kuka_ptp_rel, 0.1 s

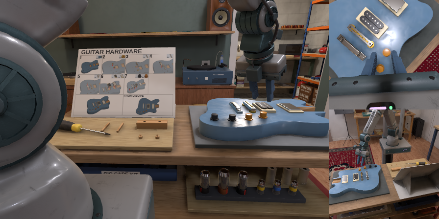R joints 40 30 -7 106 13 19 -12, 475 -397 990, 31 -31 -90, -70 -72 0, 31. Torso joints 546. Camera -96 -152 1134, 95 7 -31, 7 -100 -2

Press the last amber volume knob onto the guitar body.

PTP_REL {A1 -1.84, A2 -2.73, A3 -1.39, A4 1.74, A5 -0.61, A6 1.05, A7 1.07}
